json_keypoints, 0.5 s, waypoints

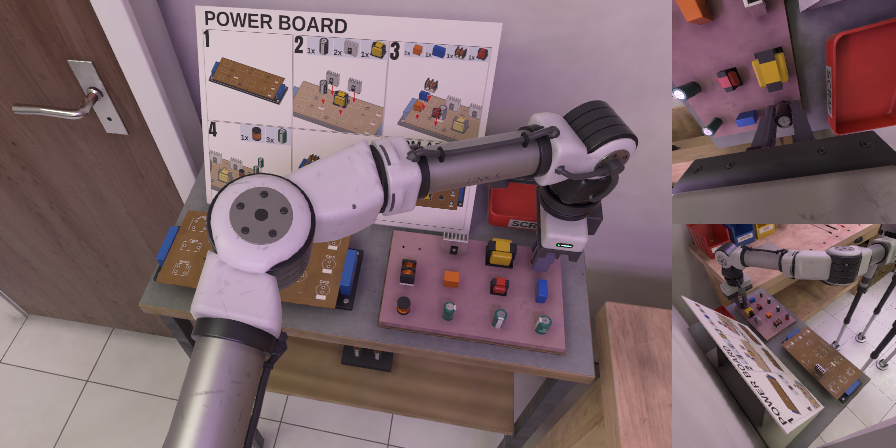R 852 -111 34, 1 0 -100, 95 31 1, 21. Camera 376 -95 675, 49 33 -80, 49 -87 -6
{"arm": {"points": [851.2, -111.4, 154.3, 832.6, -117.7, 34.2, 871.7, -104.9, 34.5]}}

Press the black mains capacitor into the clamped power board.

{"arm": {"points": [850.7, -108.5, 181.8, 837.2, -112.9, 61.7, 865.9, -104.0, 61.9]}}
